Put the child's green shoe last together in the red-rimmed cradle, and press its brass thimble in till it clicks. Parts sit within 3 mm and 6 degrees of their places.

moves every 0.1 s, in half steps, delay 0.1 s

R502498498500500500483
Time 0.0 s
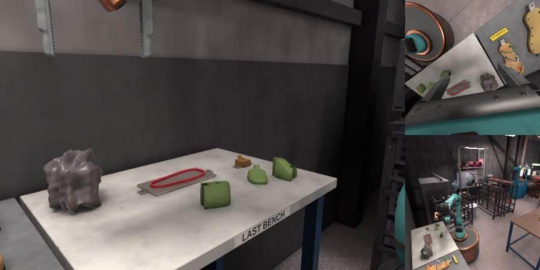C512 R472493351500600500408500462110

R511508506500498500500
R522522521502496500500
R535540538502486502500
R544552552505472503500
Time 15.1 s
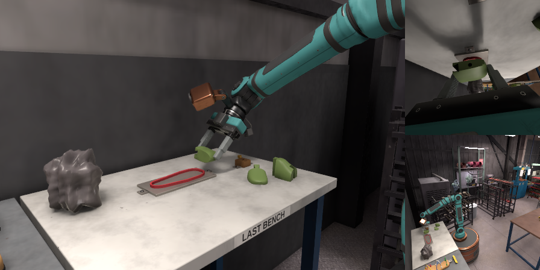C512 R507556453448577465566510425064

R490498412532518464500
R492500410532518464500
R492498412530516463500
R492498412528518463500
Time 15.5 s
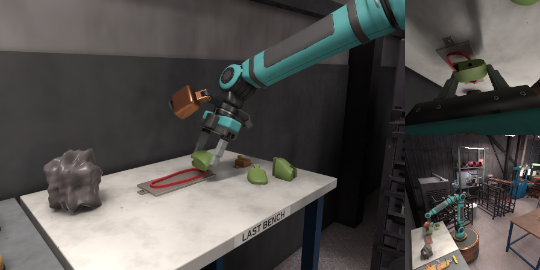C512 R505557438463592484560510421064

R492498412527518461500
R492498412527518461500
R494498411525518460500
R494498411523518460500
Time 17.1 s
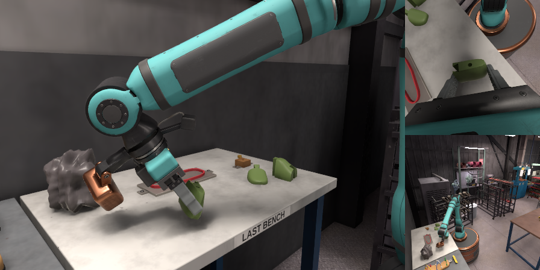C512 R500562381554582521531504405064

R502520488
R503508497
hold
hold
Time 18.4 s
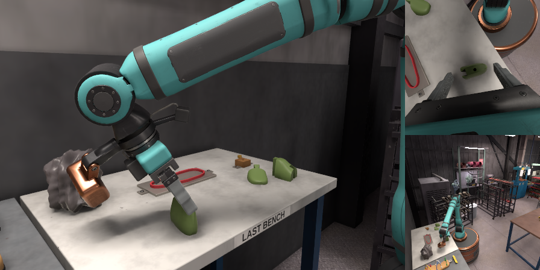C512 R495556379541588524545503411093

R490488500482462527500
R490488498481462524500
R490488498481462524500
R490490498479462522500
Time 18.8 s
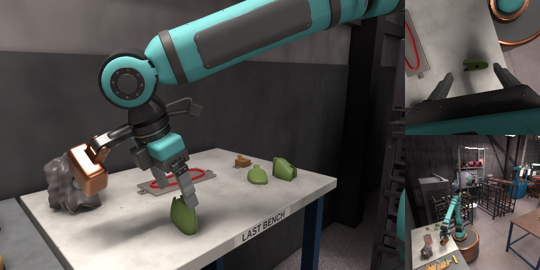C512 R493554379523595522563502423093

R492488498477462522500
R492488498475462521500
R494488499475462519500
R496488499474462517500
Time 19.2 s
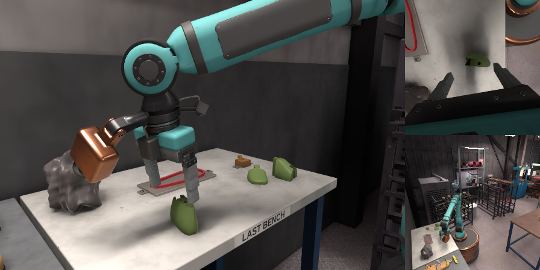C512 R491553379507599512578502438093

R496490501474462517500
R498492502472462515500
R499494504472462515500
R502496502471462512500
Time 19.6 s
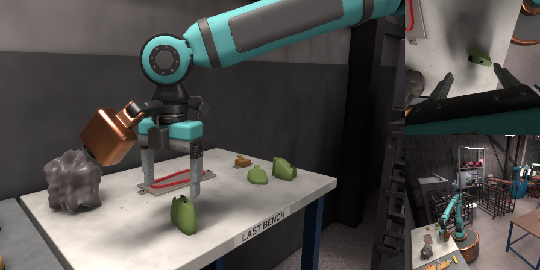C512 R490552379497600498590501456093

R503496503471462510500
R503498503470462508500
R503500503470462506500
R503500503469462504500
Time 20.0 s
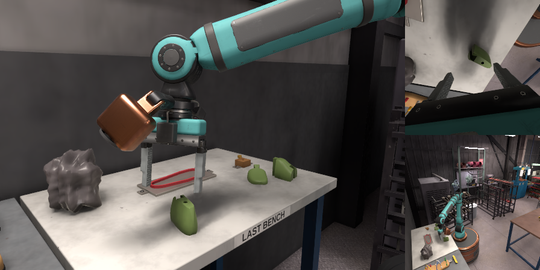C512 R490551380494598480597501477093

R505500503469462502500
R506500501469460502500
R508500502469460500500
R508500502470462498500
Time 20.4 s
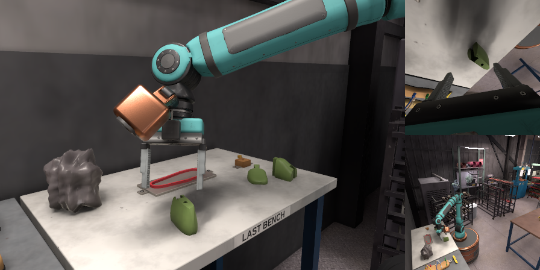C512 R491552380499593463600501499093

R509500504470462496500
R509502504469462493500
R509500504469462491500
R509500504471462492500
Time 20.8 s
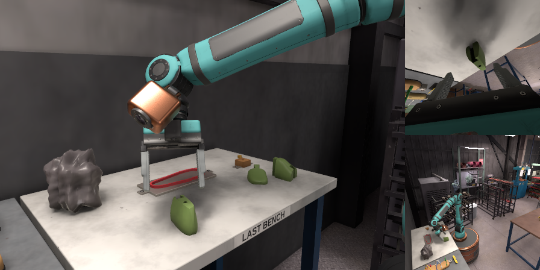C512 R492552381510585448598500520093

R511500504471462490500
R513502507474462488500
R512504511476468489500
R508506510482474490500
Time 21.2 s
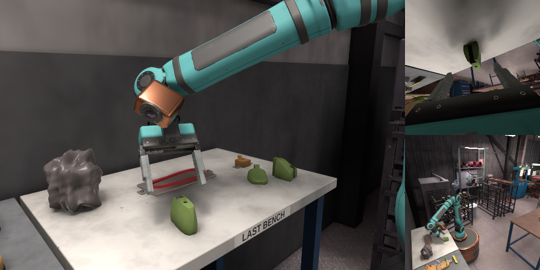C512 R493553382527575439591500541093

R507504508489484494500
hold
hold
hold
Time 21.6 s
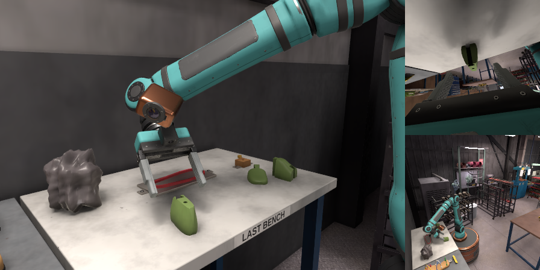C512 R494554383535570437587500549093

hold
R508514493
R511530486
R517544479
R516548475500500500468
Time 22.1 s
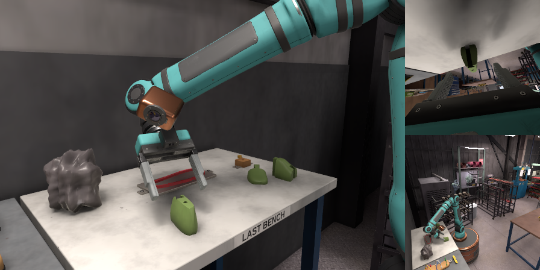C512 R495557382535570438587500549093

R515544477
R514540481
R511530486500500500500
R508520490
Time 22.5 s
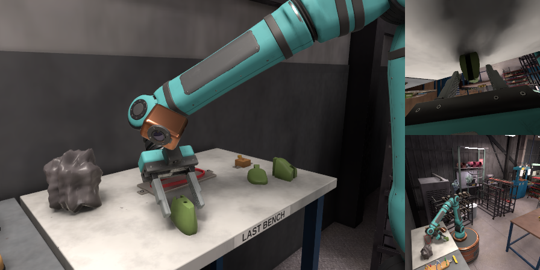C512 R497564379535570437587500549061

hold
R503502495
hold
R502498498500500500469
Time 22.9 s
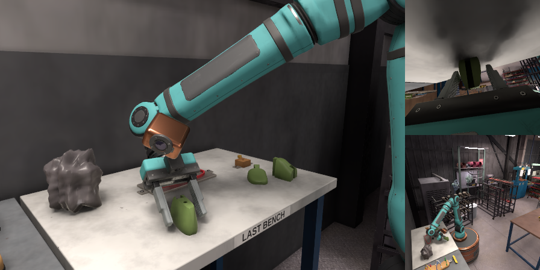C512 R497566378536569437587500549061

hold
hold
hold
hold
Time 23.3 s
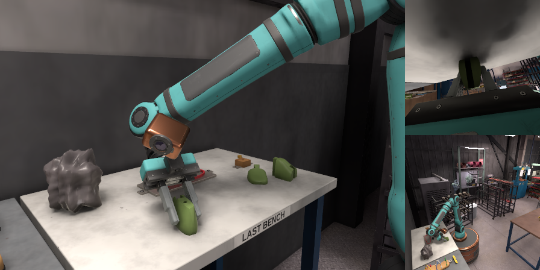C512 R498566377536569437587500549036

R502498498500500500492
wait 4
R504498499
hold
hold
R501474506
R499452516500502500500
R493438533500512500500
R488442549500526500500
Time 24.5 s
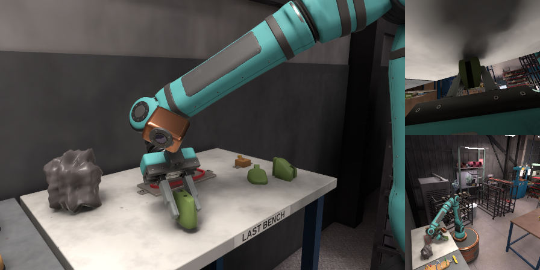C512 R497561380535569437588499548036

R482458556500538500500
R480470557500546500500
R480482555500550500500
R480488557500552500500
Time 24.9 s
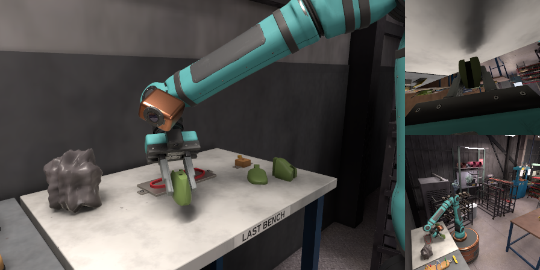C512 R494555389519569430597499526036

R480492557502552502500
R479494559502552502500
R479496559502552502500
R481496559500552500500
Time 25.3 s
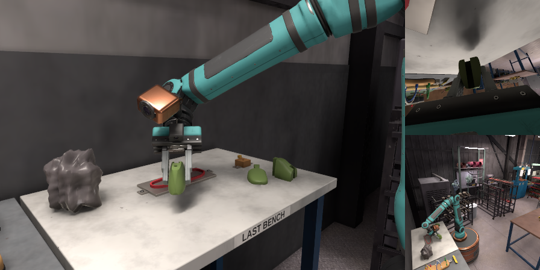C512 R490555399498569428600500497036

R481496559500552500500
R481496561500552500500
R479496561502552502500
R479496563502552502500
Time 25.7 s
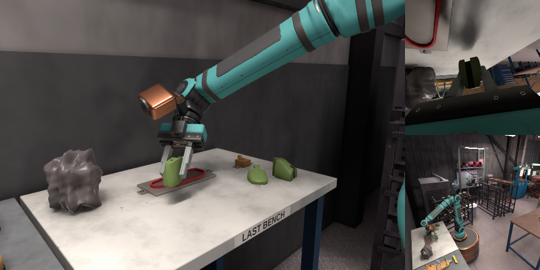C512 R487555409477569431595499468036

R480496563502552500500
R480496563500552500500
R482496566500552500500
R482496568502550500500
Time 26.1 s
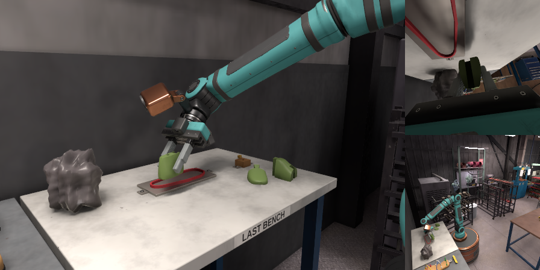C512 R483554419458569441581499442036

R484496568502540500500
R485496562502530502500
R489496545
hold
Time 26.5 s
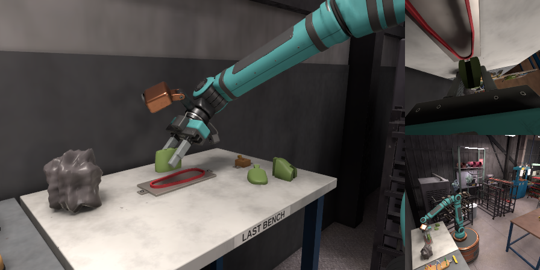C512 R480554430447569450568499427036

hold
hold
hold
R499516496
R495534493500502498500
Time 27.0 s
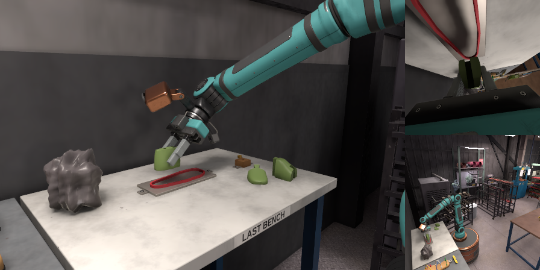C512 R480555431447569451568500427036

R494548491
R493550492
R499540494
R500528498
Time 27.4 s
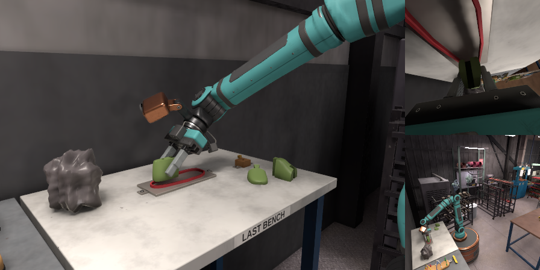C512 R479563430447569451567499426036

hold
hold
hold
hold
R502500498500500500520
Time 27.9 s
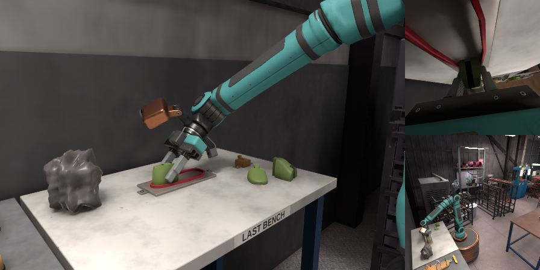C512 R479565430447569451567500426036

hold
hold
hold
R507484504
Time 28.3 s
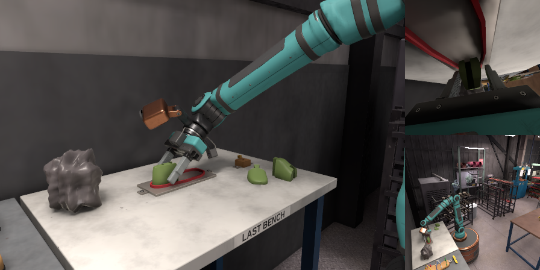C512 R479565429447569451567499426056

R518464512
R539440520500504500500
R563422530502512498500
R581424531505524497540
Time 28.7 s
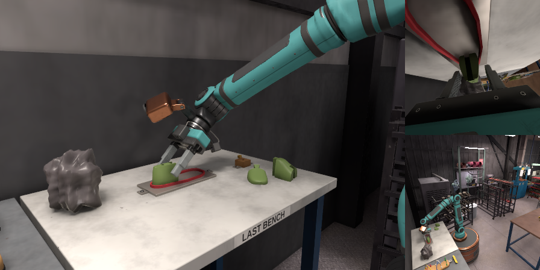C512 R483558432446570453566499425056

R592444528506538493540
R594468520506546491540
R595484514506550491528
R595492514506550489500
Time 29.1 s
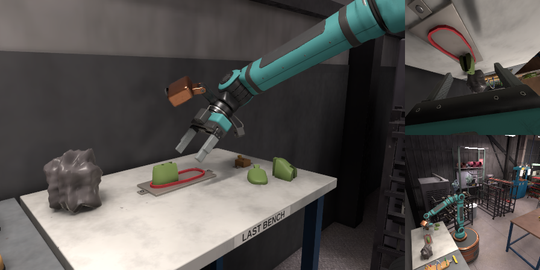C512 R498551436440573468547499412105

R595496514506550489500
R595498514504550489500
R596498512504550489500
R596500512502552488500
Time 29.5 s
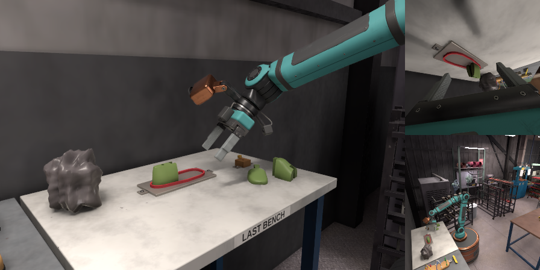C512 R514550439438577487520499402105

R596500512503552486500
R598500512503552486500
R598502510501550486500
R600502511501550488500
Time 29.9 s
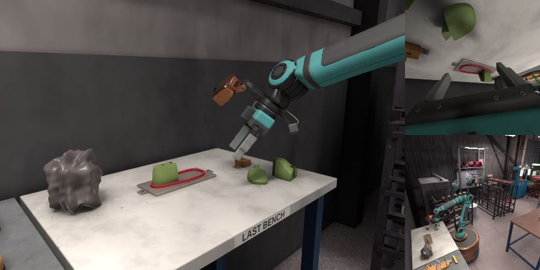C512 R529550441442582505491499400105

R600504511499550487500
R600506511499550487500
R600508509499552487500
R602510509497550487500
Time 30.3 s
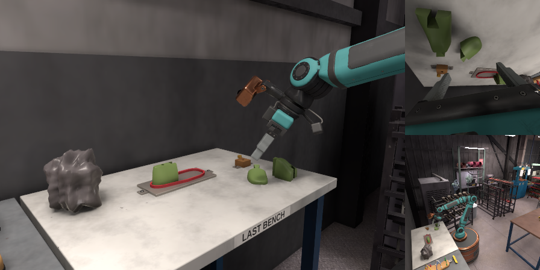C512 R546552442451585519463499407105

R607510508496548489500
R603512507496538491500
R589512506497526493500
R564508505499514494500
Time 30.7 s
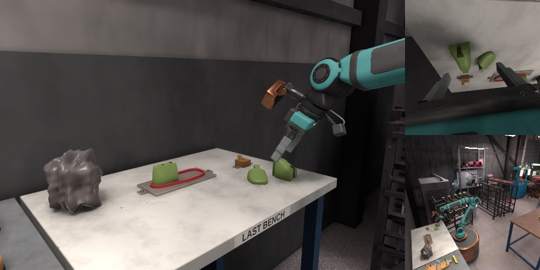C512 R562553443460588527443499418105

R536506504
hold
hold
R500500500500500500500
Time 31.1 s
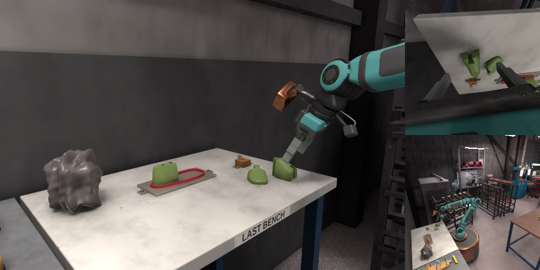C512 R567554444462588528441500420105

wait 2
R495520503
R488542508500498500500
R483560511
R483562511500498500468
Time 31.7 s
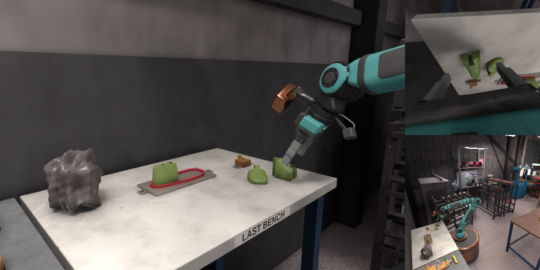C512 R565558444462588528441500419105

R488550510
R491534506
R495518503
hold
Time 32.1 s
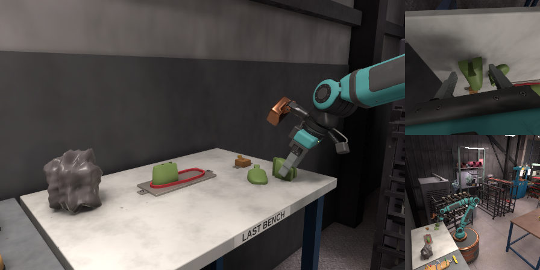C512 R563566446462588528441500419073

hold
R500500500500500500469
hold
hold
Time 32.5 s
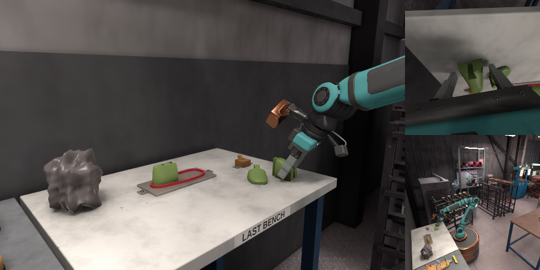C512 R563567446462588527442500419061

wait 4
R500498500500500500490
R498498500
hold
hold
hold
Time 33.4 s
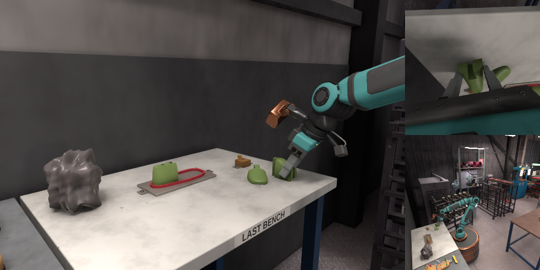C512 R563567446462588527441500419048

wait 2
R494476501
R484454501
R461436500500490500500
R439434497500478500500
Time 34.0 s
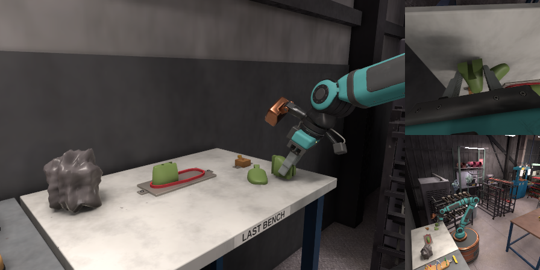C512 R561563446462588527442500419048

R425444496500466500500
R419458495500458502500
R420472493500454502500
R422482494500452502500
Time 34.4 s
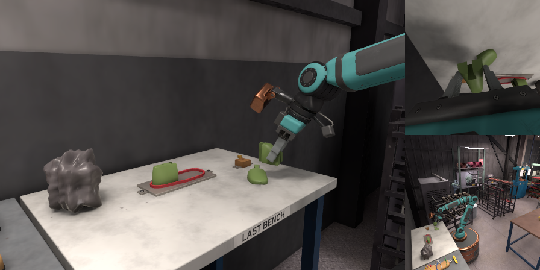C512 R550554446458588520458501409048

R422486494500450502500
R424488494500450502500
R424488494500450502500
R424488494500450502500
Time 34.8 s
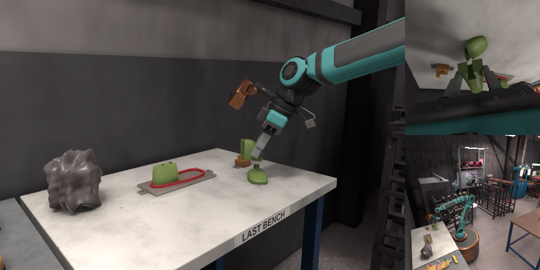C512 R537552445454588508484501401048

R424488492498450502500
R424488492498452502500
R426488493498452502500
R426488493500452502500
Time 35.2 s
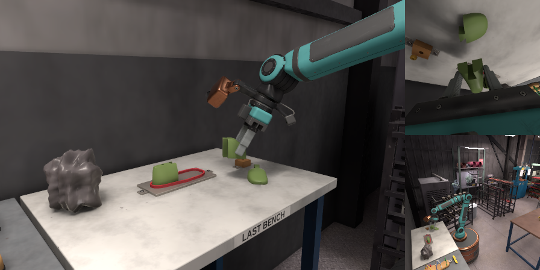C512 R525551444453588495512500401048

R428488493500452502500
R428486493500452502500
R427486495500452502500
R427488495500452500500
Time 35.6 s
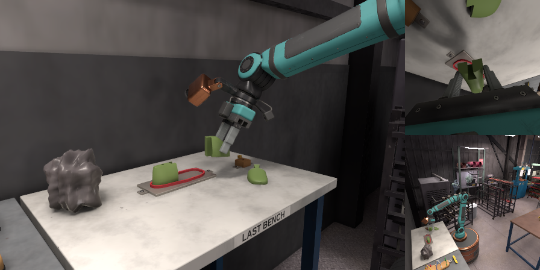C512 R513549444456588482538500408048

R424488494500452500500
R422486494498454500500
R424486494498464502500
R433488496498476502500
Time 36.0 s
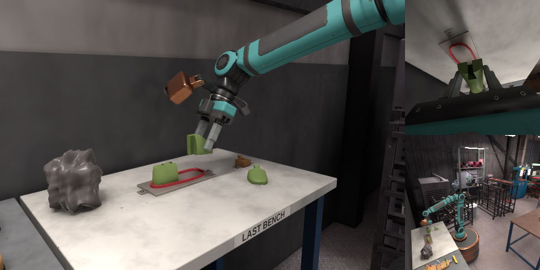C512 R500547443463588471561500421048

R455490499
hold
R494494499
hold
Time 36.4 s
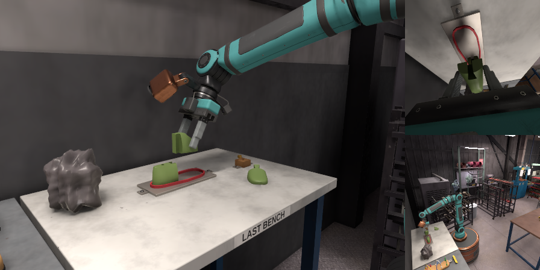C512 R492546443465588468567500426048

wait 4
R504496499
hold
hold
R496510491
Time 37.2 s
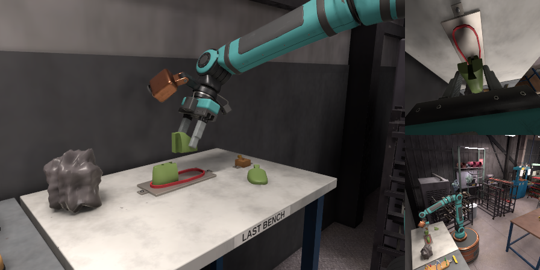C512 R493546443465588468567500426048

R487524483
R487532483
R490530488
R497524495
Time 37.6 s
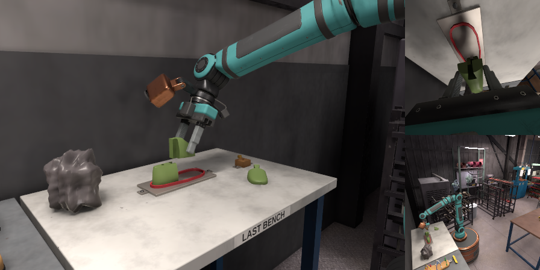C512 R491551441465588468567500426048

R500518498
hold
R502502498
hold
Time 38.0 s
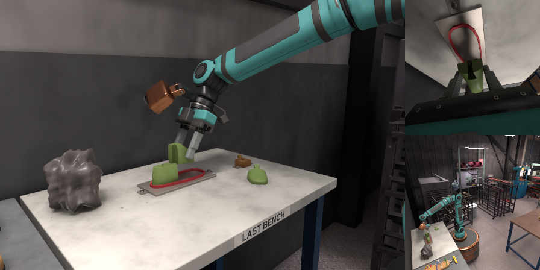C512 R490553441465588468567500426048

hold
R502518498
R500538498
R500556498
R500558500
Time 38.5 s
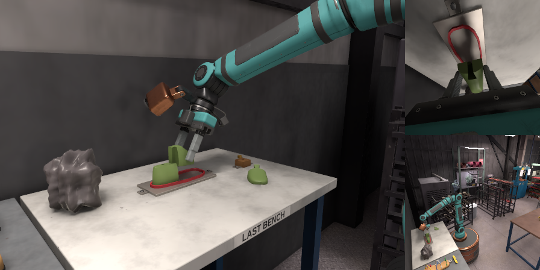C512 R490557440465588468567500426048

R502548498
R502532500
R502516498
hold
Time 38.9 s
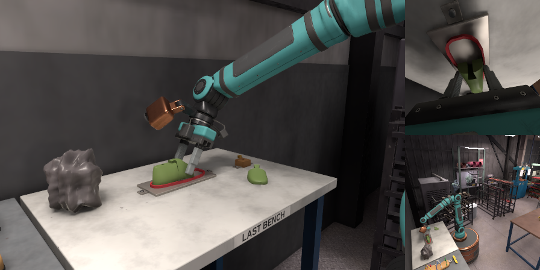C512 R490565440465588468567500426048

hold
R502498498500500500520
hold
hold
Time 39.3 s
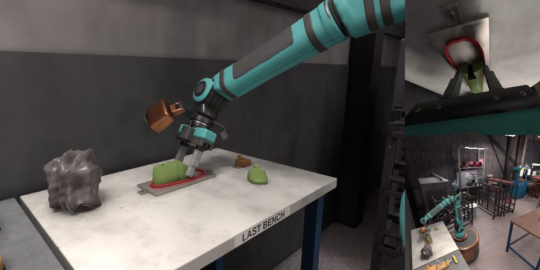C512 R490565440465588468567500426059

hold
R502494500
R507476504
R514452509
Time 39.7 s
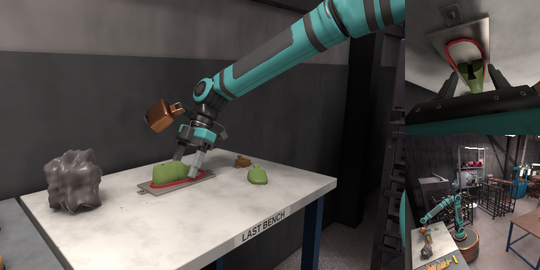C512 R490565441465588468567500426068

R524432511500512502500
R530426512500524502539
R531436509497536503500
R527452506497544503500
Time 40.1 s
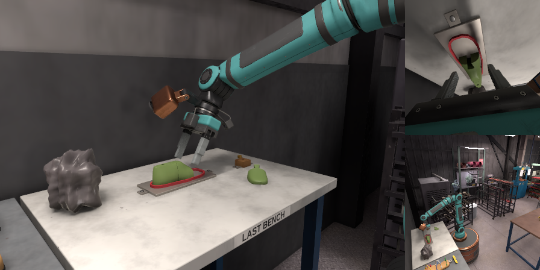C512 R494554443461587471559500419090

R526468503497548505500
R526478501499548506500
R529486500499548506500
R529488498498548508500
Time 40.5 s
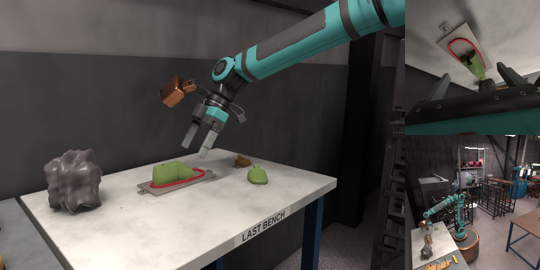C512 R498550443452586482535500406107

R531492496498550508500
R531492496500550508500
R533494497501550506500
R533496499501548506500
